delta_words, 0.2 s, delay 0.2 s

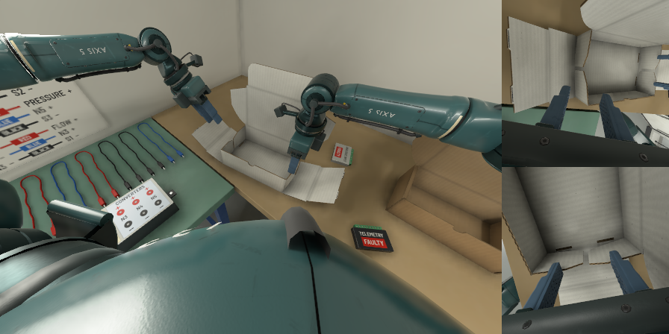R 137 380 326, -1 100 1, 50 -1 87, 65. L -116 308 434, 48 88 -2, 69 -39 -62, 42. Base. Head 14 52. Camera 459, 0 78 62, 100 0 0

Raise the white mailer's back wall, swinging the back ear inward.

R down 8 near 2 tipnear 1 close 1 L left 71 down 28 away 83 tipaway 7 ccw 5 tipright 3 B500500500
